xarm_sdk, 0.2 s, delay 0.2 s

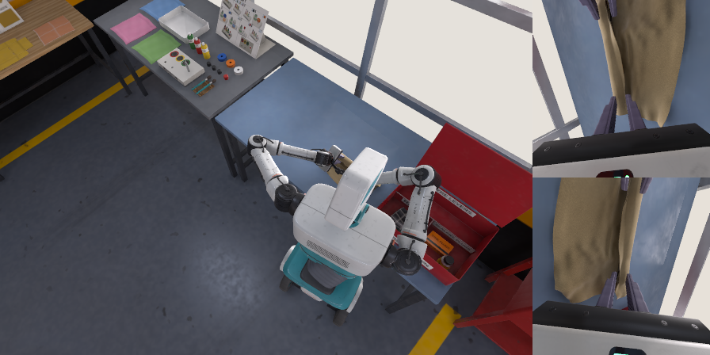R 468 16 44, 62 -15 -77, 75 -17 64, 22. L 504 192 45, 63 -15 -77, -74 18 -64, 22. Base. Camera -399 -61 1489, 37 32 -87, 54 -84 -8
right.set_servo_cartesian([468.0, 16.2, 44.1, 140.1, 0.2, 76.9])
right.set_gripper_position(145)
left.set_servo_cartesian([503.5, 192.4, 45.4, -139.9, 0.2, -103.7])
left.set_gripper_position(144)
base.move(0.0, 0.0, 0.0)

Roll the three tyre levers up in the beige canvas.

right.set_servo_cartesian([445.2, 20.7, 35.1, 150.0, 0.0, 76.9])
left.set_servo_cartesian([483.3, 196.5, 37.1, -149.8, 0.3, -103.7])
